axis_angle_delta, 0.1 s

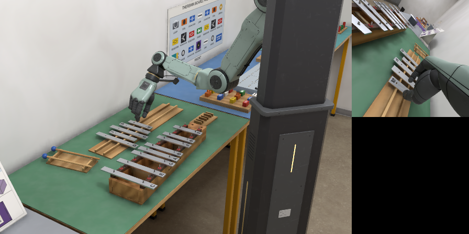R 461 385 64, 10 13 -99, -67 75 3, 15, tips 20 32 149, 20 80 150, 8 52 89, -13 49 80. Base. Camera -1387 787 994, 86 -26 -44, -28 -96 3

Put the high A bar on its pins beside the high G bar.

position: 0.4 0.2 -1.0; rotation: 0.38 -0.79 0.48 0.9; gripper: 1.5; thumb: 0.0 -0.1 0.0; index: 0.0 0.0 0.0; middle: 0.0 0.0 0.0; ring: 0.0 0.0 0.0
base: 0.0 0.0 0.0
